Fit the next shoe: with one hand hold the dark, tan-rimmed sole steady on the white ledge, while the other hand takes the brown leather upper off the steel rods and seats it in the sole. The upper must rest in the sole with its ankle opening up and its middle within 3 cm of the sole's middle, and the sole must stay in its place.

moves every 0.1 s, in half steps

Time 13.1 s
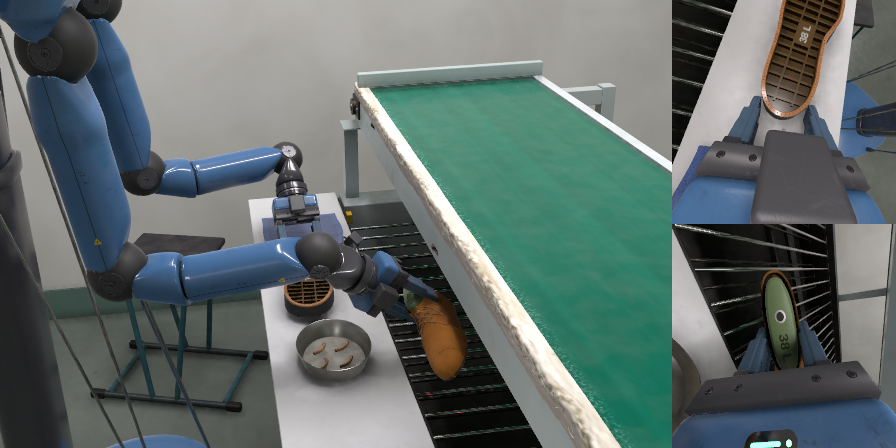C524 R530687574574560531562421505041e408658554 L476706659516570431403500477062e394657666

R428450551501496518500
R423452563500496523500
R421456571500496525500
R423462579502496526500
R425470585503496528500
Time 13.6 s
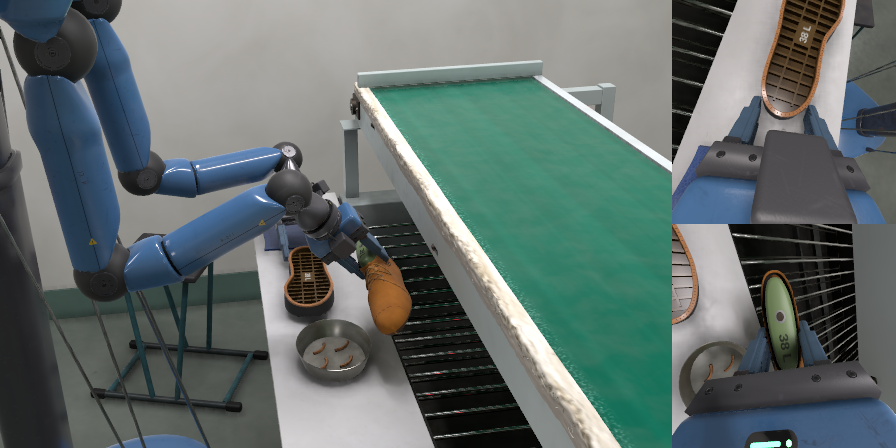C524 R509676593556576533579439505041e402658555 L476706659517570431403500477062e394657666

R427478588501498529500
R430482592499498529500
R431490596499498529500
R434496599500498531500
R438504596500498531500
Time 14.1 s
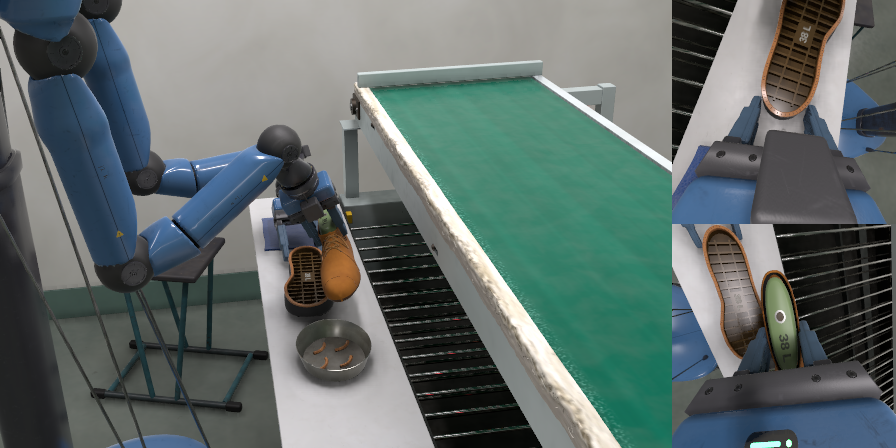C524 R490673618532589534593464505041e409657561 L476706659517570431403500477062e394657666

R445508592499498529500
R451514585499498527500
R459516574498496525500
R468518560497496519500
R479518547497498513500
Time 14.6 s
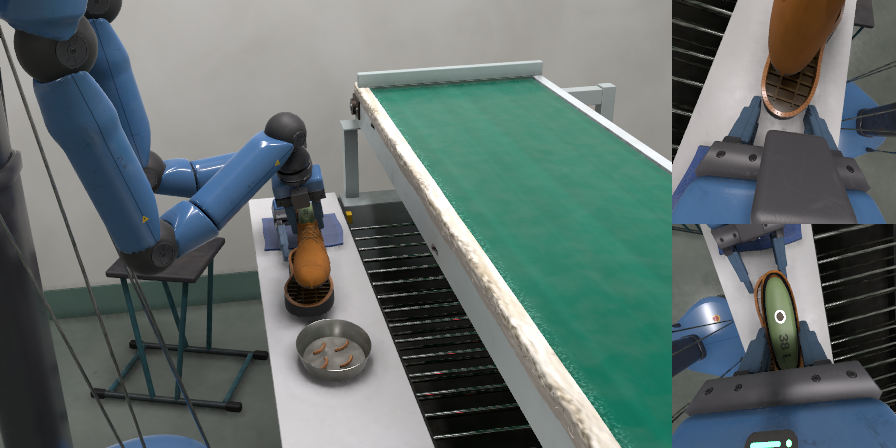C524 R479679639511594532599486508041e417655571 L476706659517570431403500477062e394657666

R486516533498498509500
R491512521
R495506512
R498500507500500500500
R499498502
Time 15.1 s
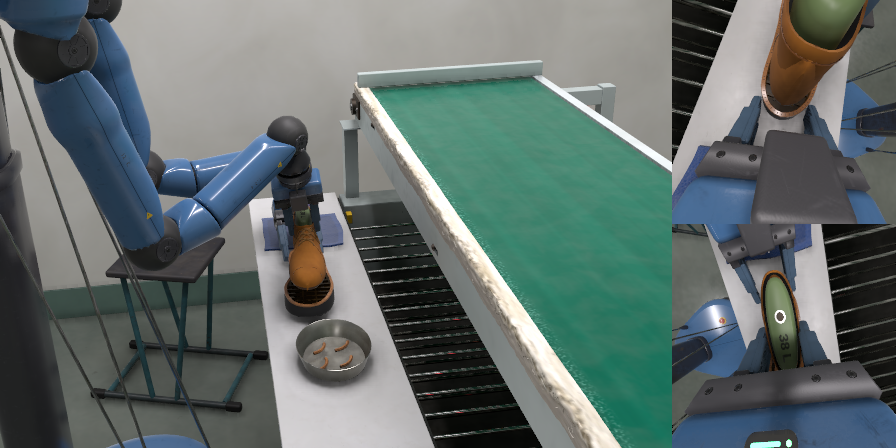C524 R478682643508594533599489508041e418654573 L476706659517570431403500477062e394657666

hold
hold
hold
R500502498499500502500
R501508496497500503500
R500512494497500503500
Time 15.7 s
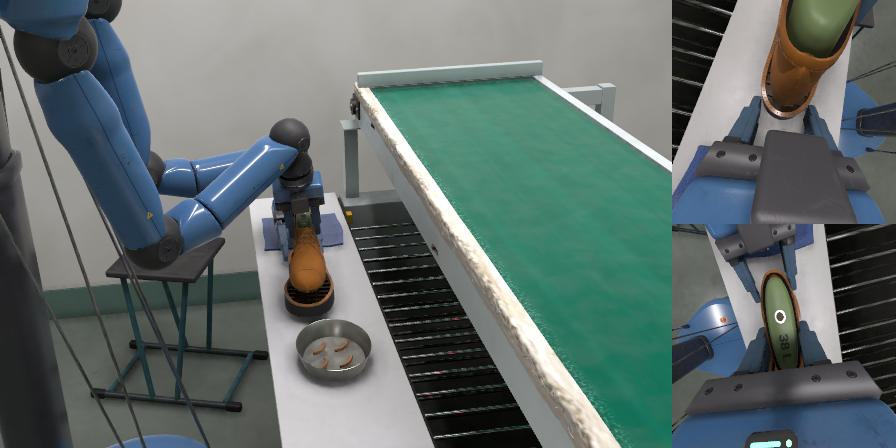C524 R478684643506595532599491508041e418654573 L476706659517570431403500477062e394657666

R499514496497498503500
R500512498499498502500
R500506500
R499502502
R500500506500500500500
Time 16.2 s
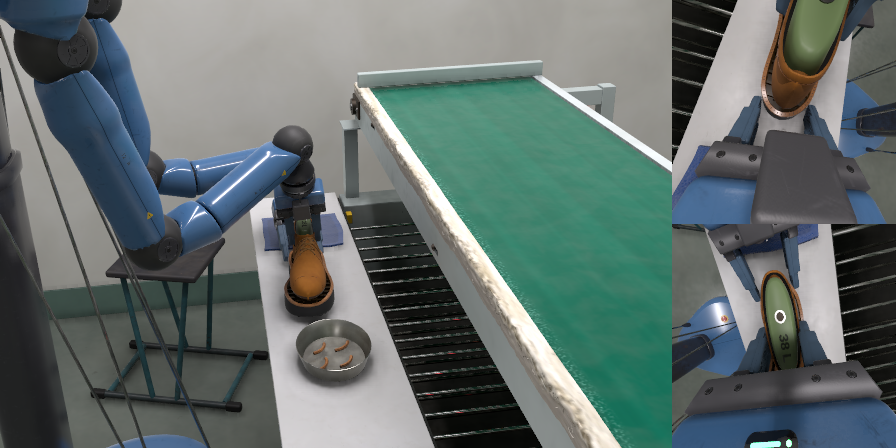C524 R478687643504595532599493509041e418654573 L476706659517570431403500477062e394657666

R500498506502500500500
R499498502504500499500
R498500499504500501500
R500502498506500500500
R500504498
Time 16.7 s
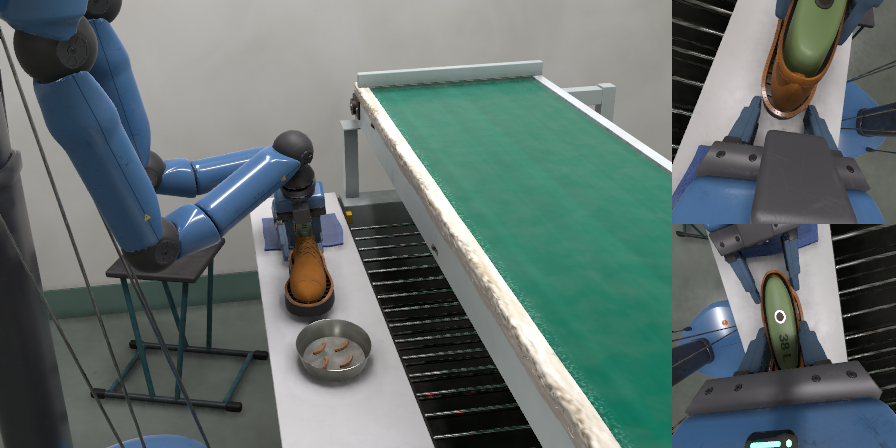C524 R478688643504593536599492509041e418654572 L476706659517571431403500477062e394657666

R500506498502500500500
R500504498502500500500
R500504498
hold
hold
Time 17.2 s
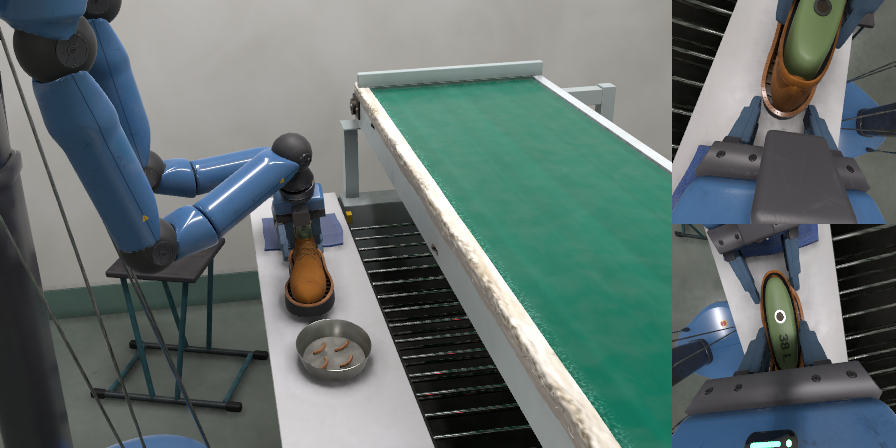C524 R478689644505593536599491509041e417655571 L476706659517570431403500476062e394657666

R500494498500500500500
hold
hold
R502496500
hold
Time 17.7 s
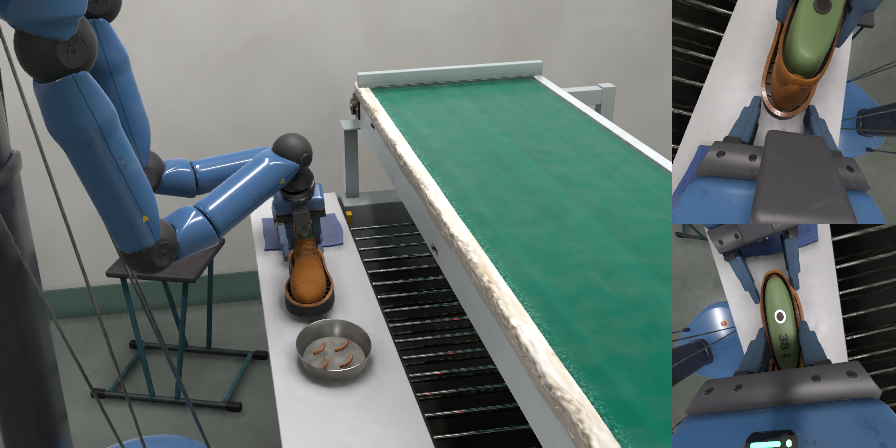C524 R478689643505593536599492509041e417655571 L476706659517570431403500476062e394657666

R500500500500500500534
R500504500
R500506498502500501500
hold
hold
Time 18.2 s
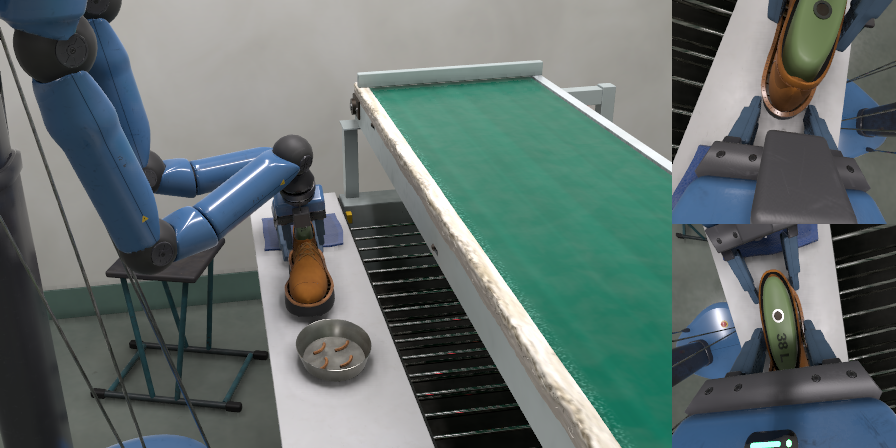C524 R478689643504593537599492509061e417655571 L476706659517571431403500477062e394657666

hold
hold
R498500500
R500500500500500500507
R500498500
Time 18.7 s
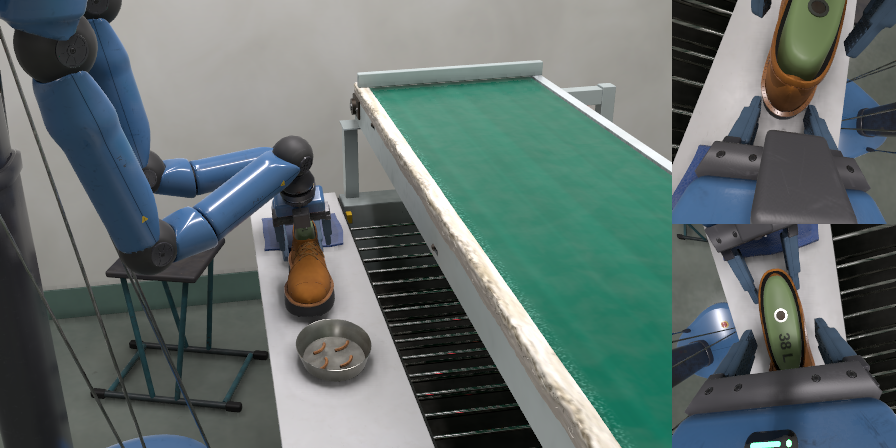C524 R478690643504593537599492509082e417655571 L476706659517571431403500477062e394657666

L500500498500500500532
R500496498
R499490496
R498478492 L500496502
R499462486 L498492507
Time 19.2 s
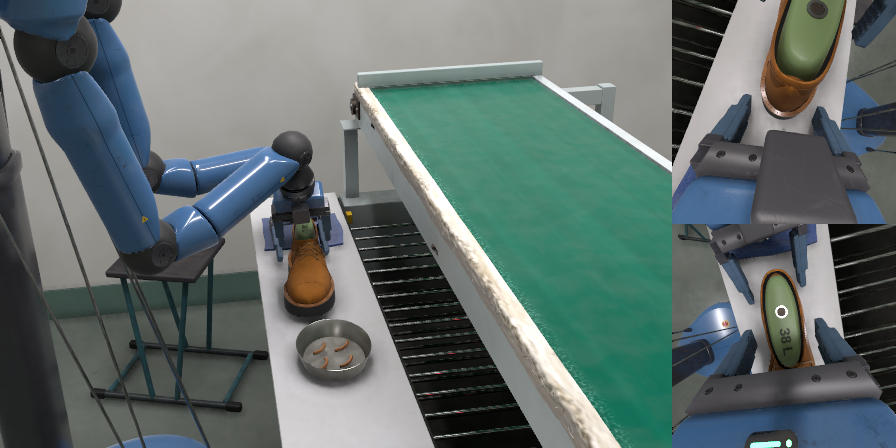C524 R478686642504593537599492509082e417655571 L476705660517571431403500477094e394657666

R498446476 L495480520
R498436469501500498500 L493470531501500498500
R501438463508500492500 L492462541501500489500
R503444456514500488500 L489460548502500483500
R504452451518500483500 L488460550504500474500
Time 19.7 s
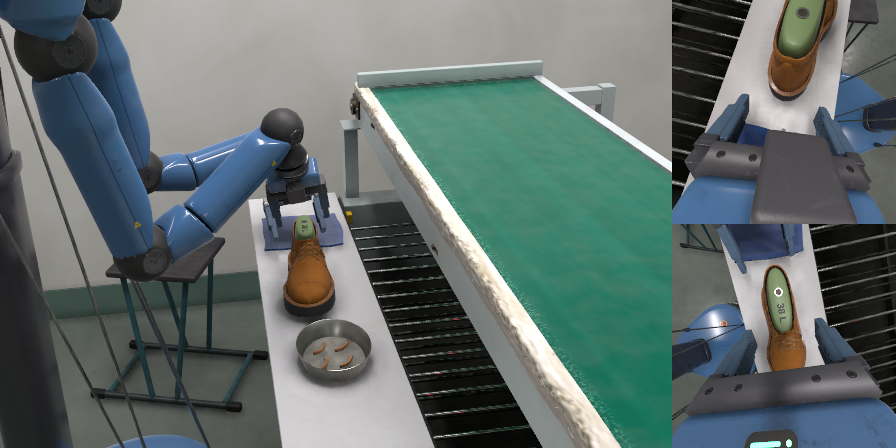C524 R478670632511589544598484508082e415656567 L473696670524569432403510476094e393657667

R506456449521500478500 L488462552504500468500
R506460449523500478500 L490462552502500468500
R507464455522500480500 L491466546503500470500
R506474467515500484500 L494478534503500479500
R503482481510500489500 L497486521502500485500
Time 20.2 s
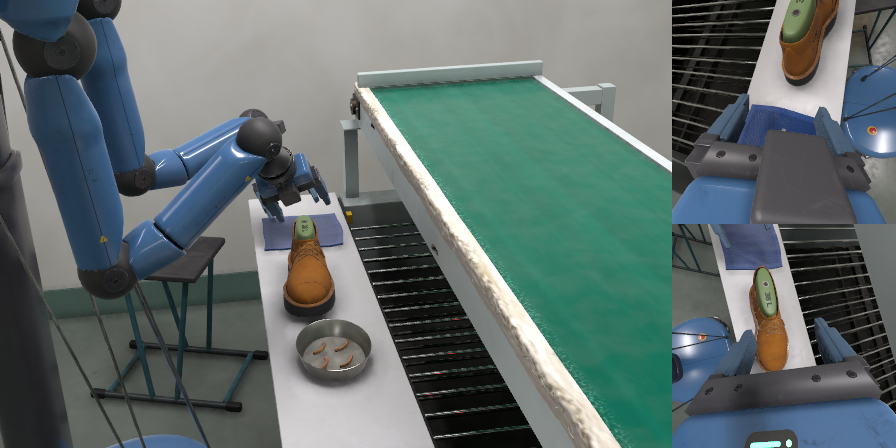C524 R479660620526576559594465503082e403658557 L471688682541563434409536477094e389658667

R502492491 L499492511
hold
hold
hold
hold
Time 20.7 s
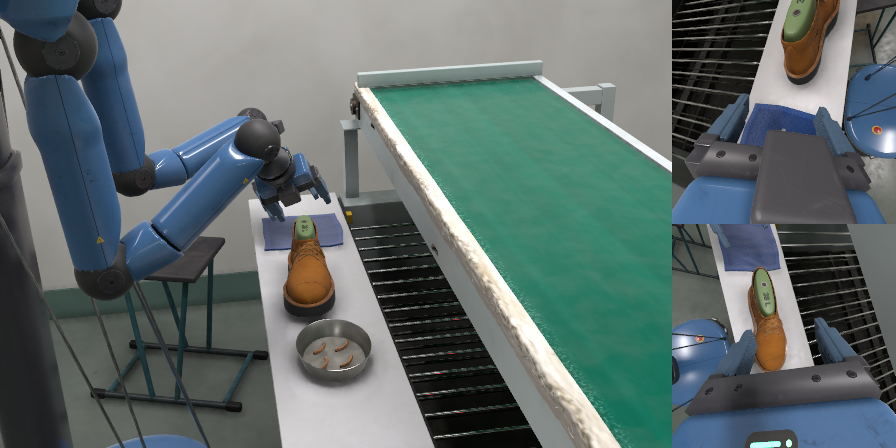C524 R480660619527575560593464503082e402658556 L471687683543562434410537477094e388658667

hold
hold
hold
hold
hold
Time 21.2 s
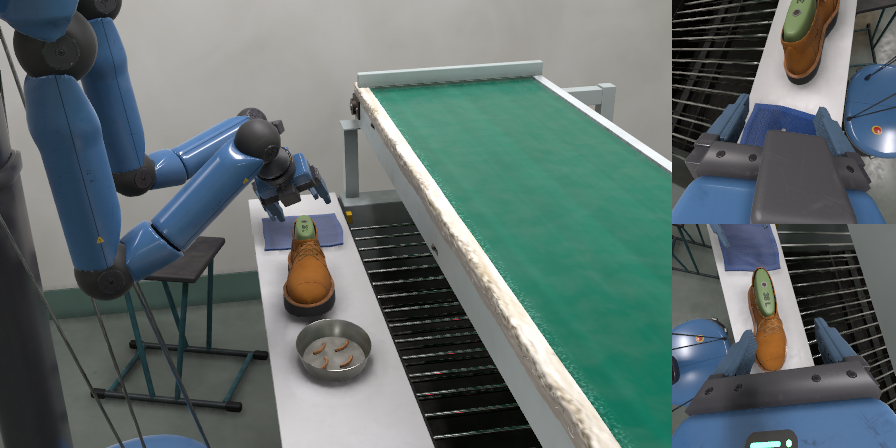C524 R480660619527575560593464503082e402658556 L471687683543562434410537477094e388658667

done
